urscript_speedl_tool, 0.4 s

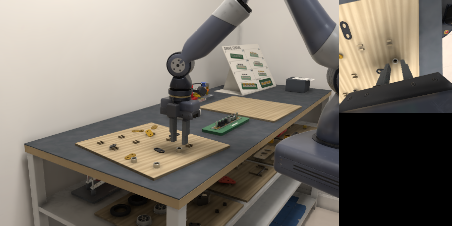R 31 330 964, -1 100 0, 81 1 -59, 30. Base. Camera 381, 0 25 97, 100 -1 0

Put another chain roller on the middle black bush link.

speedl(in_tool([0.002, 0.000, 0.042, 0.00, 0.00, 0.00]), a=5)
rq_move(186)
set_base([0.000, 0.000, 0.000])
